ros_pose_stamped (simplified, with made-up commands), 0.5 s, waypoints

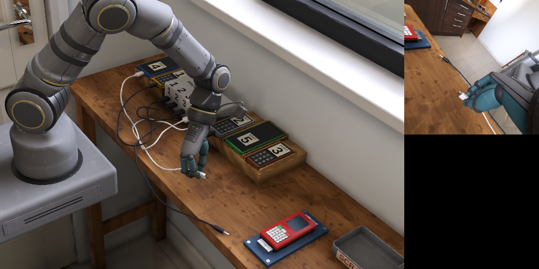R 338 -170 850, 16 -9 -98, -95 -27 -14, 1, tips 13 33 104, 18 47 105, 5 47 105. Base. Camera -267 -941 1689, 50 63 -60, 81 -59 5
pose: {position: {x: 0.3384, y: -0.1701, z: 0.8504}, orientation: {x: -0.793, y: 0.602, z: -0.092, w: 0.016}}
gripper: {position: 0.0012}
thumb: {thumb_x: 0.0130, thumb_y: 0.0332, thumb_z: 0.1040}
index: {index_x: 0.0181, index_y: 0.0466, index_z: 0.1052}
middle: {middle_x: 0.0046, middle_y: 0.0474, middle_z: 0.1053}
base: {forward: 0.0000, left: 0.0000, turn_left: 0.000}

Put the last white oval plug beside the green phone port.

pose: {position: {x: 0.3506, y: -0.1546, z: 0.8574}, orientation: {x: -0.846, y: 0.480, z: -0.164, w: 0.165}}
gripper: {position: 0.0000}
thumb: {thumb_x: 0.0168, thumb_y: 0.0614, thumb_z: 0.0890}
index: {index_x: 0.0159, index_y: 0.0276, index_z: 0.0962}
middle: {middle_x: 0.0037, middle_y: 0.0354, middle_z: 0.0997}
base: {forward: 0.0001, left: 0.0000, turn_left: 0.000}
